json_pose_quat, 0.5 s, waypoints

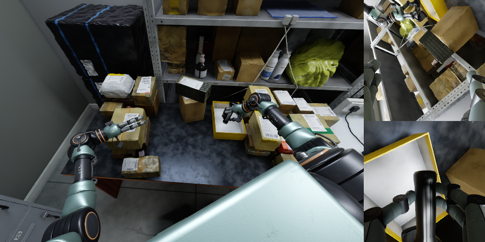R 517 -537 900, 43 16 -89, 66 62 43, 25, tips 0 -20 144, 12 22 146, -12 22 146. L 608 -41 1042, 17 -98 -6, 74 17 -65, 126, tips 0 75 146, 12 -74 146, -12 -74 146. Camera 123 -36 1571, 57 -28 -78, -44 -90 0
{"right": {"position": [0.517, -0.537, 0.900], "rotation": [0.166, 0.403, 0.884, 0.167], "gripper": 0.025, "thumb": [0.000, -0.020, 0.144], "index": [0.012, 0.022, 0.146], "middle": [-0.012, 0.022, 0.146]}, "left": {"position": [0.608, -0.041, 1.042], "rotation": [0.338, 0.245, 0.685, -0.596], "gripper": 0.126, "thumb": [0.000, 0.075, 0.146], "index": [0.012, -0.074, 0.146], "middle": [-0.012, -0.074, 0.146]}}

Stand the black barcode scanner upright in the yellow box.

{"right": {"position": [0.514, -0.541, 0.849], "rotation": [0.142, 0.411, 0.887, 0.154], "gripper": 0.010, "thumb": [0.000, 0.003, 0.133], "index": [0.012, 0.004, 0.139], "middle": [-0.012, 0.002, 0.139]}, "left": {"position": [0.609, -0.041, 1.042], "rotation": [0.338, 0.245, 0.685, -0.597], "index": [0.012, -0.074, 0.147], "middle": [-0.012, -0.073, 0.146]}}
